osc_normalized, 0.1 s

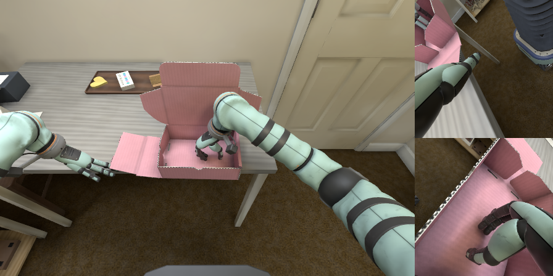R 476 -15 821, -6 -29 -95, 19 93 -30, 35, tips 13 15 104, 18 63 105, 4 63 106. L 417 361 822, -2 26 -96, -11 96 26, 23, tips 47 -87 63, 22 -118 85, 3 -128 87. Base. Head 0 43. Camera 152 1 1334, 62 0 -79, 0 -100 0

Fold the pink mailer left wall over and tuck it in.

[0.000, 0.000, 0.000, 0.000, 0.000, 0.000, -0.17, 0.000, 0.000, 0.000, 0.000, 0.000, 0.000, 0.000, 0.000, 0.000, 0.042, -0.045, 0.086, -0.005, -0.001, -0.019, 0.41, 0.000, 0.000, 0.000, 0.000, 0.000, 0.000, 0.007, -0.003, -0.008, 0.000, 0.000, 0.000, 0.000, 0.000]
